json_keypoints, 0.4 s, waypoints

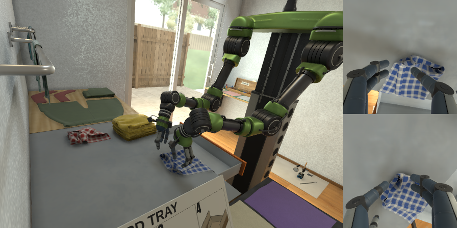R 623 -149 910, -4 -2 -100, -83 -56 4, 45, tips 0 -32 145, 12 30 146, -12 31 146. L 623 8 910, -4 0 -100, 14 -99 0, 45, tips 0 32 145, 12 -31 146, -12 -31 146. Base. Camera 1093 492 1382, -58 -73 -36, -80 58 12
{"right": {"points": [627.4, -146.1, 1029.6, 649.7, -130.5, 908.3, 596.0, -166.9, 911.1], "thumb": [0.0, -31.7, 145.4], "index": [11.5, 30.1, 146.3], "middle": [-11.5, 30.5, 146.3]}, "left": {"points": [627.5, 8.1, 1029.5, 627.3, -24.8, 909.6, 618.3, 39.8, 909.6], "thumb": [0.0, 31.7, 145.3], "index": [11.5, -30.6, 146.3], "middle": [-11.5, -30.8, 146.2]}, "base": [0.0, 0.0, 0.000]}

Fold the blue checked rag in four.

{"right": {"points": [520.6, -160.1, 1070.5, 571.0, -142.3, 958.3, 535.6, -196.4, 952.6], "thumb": [0.0, -32.3, 145.5], "index": [11.5, 30.4, 146.3], "middle": [-11.5, 30.6, 146.3]}, "left": {"points": [520.2, 25.8, 1070.3, 555.1, -4.8, 954.8, 550.2, 60.5, 954.6], "thumb": [0.0, 31.6, 145.3], "middle": [-11.5, -30.8, 146.1]}}
